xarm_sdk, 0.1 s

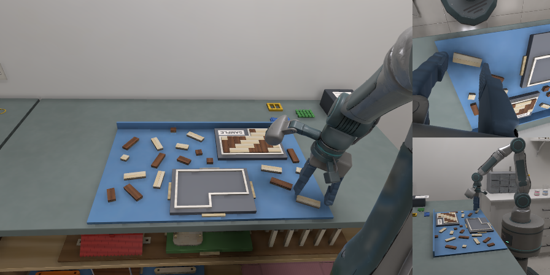R 357 -165 47, 11 14 -98, 62 77 17, 63. Base. Camera -37 245 597, 75 -26 -61, -30 -95 4
arm.set_servo_cartesian([356.7, -164.8, 47.0, 170.0, 0.0, 141.1])
arm.set_gripper_position(595)
base.move(0.0, 0.0, 0.0)

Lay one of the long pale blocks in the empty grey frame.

arm.set_servo_cartesian([357.0, -163.7, 39.9, 170.0, 0.0, 141.1])
base.move(0.0, -0.2, 0.0)
